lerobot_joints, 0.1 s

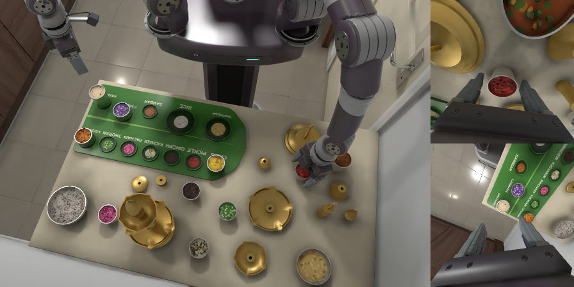R joints 60 -1 23 123 -1 34 0, 199 -428 248, 0 -1 -100, 86 51 -1, 70. L joints 18 33 50 83 43 17 -127, 404 252 26, 7 -19 -98, 93 38 -1, 78. Torso joints 778. Base. Camera 754 23 1007, -40 -5 -92, -9 100 -1
{"right_j1.pos": 59.7, "right_j2.pos": -1.0, "right_j3.pos": 23.3, "right_j4.pos": 122.8, "right_j5.pos": -0.7, "right_j6.pos": 34.2, "right_j7.pos": 0.4, "right_grip.pos": 75, "left_j1.pos": 17.9, "left_j2.pos": 32.6, "left_j3.pos": 50.5, "left_j4.pos": 83.5, "left_j5.pos": 42.6, "left_j6.pos": 17.3, "left_j7.pos": -126.9, "left_grip.pos": 83, "t1.pos": 778.2, "forward.pos": 0.0, "left.pos": 0.0, "turn_left.pos": 0.0}

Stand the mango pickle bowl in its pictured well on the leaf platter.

{"right_j1.pos": 59.7, "right_j2.pos": -1.0, "right_j3.pos": 23.3, "right_j4.pos": 122.8, "right_j5.pos": -0.7, "right_j6.pos": 34.2, "right_j7.pos": 0.4, "right_grip.pos": 75, "left_j1.pos": 18.0, "left_j2.pos": 32.8, "left_j3.pos": 50.1, "left_j4.pos": 83.5, "left_j5.pos": 42.2, "left_j6.pos": 17.4, "left_j7.pos": -126.6, "left_grip.pos": 47, "t1.pos": 778.2, "forward.pos": 0.0, "left.pos": 0.0, "turn_left.pos": 0.0}
